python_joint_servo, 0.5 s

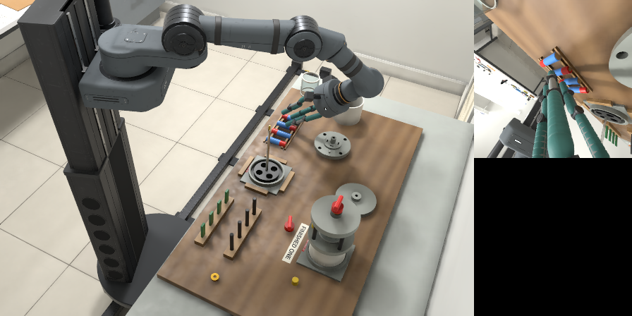R joints 0 -9 87 47 -13 106 -103, 493 147 69, -67 24 -70, 66 -24 -71, 30. Torso joints 908. Base. Camera 482 -1013 1070, -9 69 -72, 99 13 0
arm.servo_j([-0.003, -0.155, 1.524, 0.819, -0.235, 1.851, -1.802])
arm.gripper.move(0.030)
torso.move(0.908)
base.move(0.000, 0.000, 0.000)

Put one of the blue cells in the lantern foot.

arm.servo_j([-0.004, -0.153, 1.534, 0.814, -0.225, 1.830, -1.793])
